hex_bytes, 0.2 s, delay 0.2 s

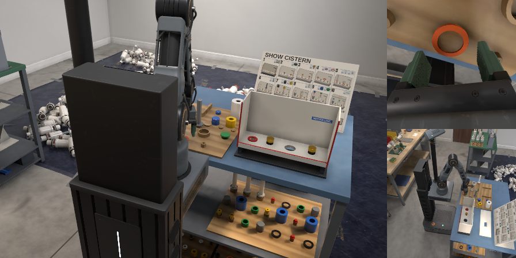R -21 647 1143, 0 100 0, 99 1 17, 74. Base. Camera 701, 2 48 88, 100 -3 0

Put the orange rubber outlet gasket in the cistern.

80F7FD8927E480380237A800800800
